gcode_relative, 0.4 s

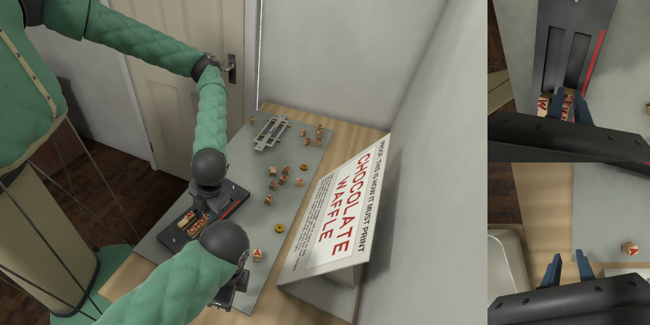R 653 -298 83, -1 0 -100, 19 98 0, 28. L 575 -58 54, -9 7 -99, 80 -59 -12, 19. Base. Camera 697 -543 709, -3 74 -67, 100 5 1

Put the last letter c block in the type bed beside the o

T1 G91 G1 X-0.2 Y0.4 Z0.3
T2 G91 G1 X-4.2 Y1.0 Z-6.6 A-3.0 B-4.4 C0.1 S12.9
M100 (base) 0.0 -0.1 0.0
